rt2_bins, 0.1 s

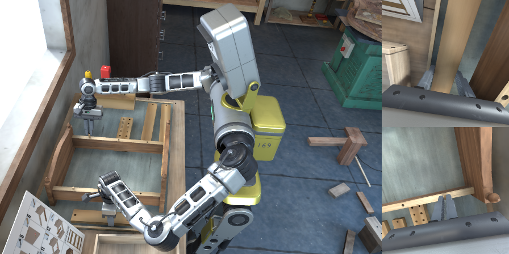R 587 -191 130, 1 24 -97, 100 -3 0, 6. L 442 156 30, 0 1 -100, -2 -100 -1, 49. Base. Camera 285 884 1166, -9 -74 -67, -99 2 11

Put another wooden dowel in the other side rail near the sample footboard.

0 128 128 128 128 128 128 254 128 128 128 128 128 128 164 128 128 128
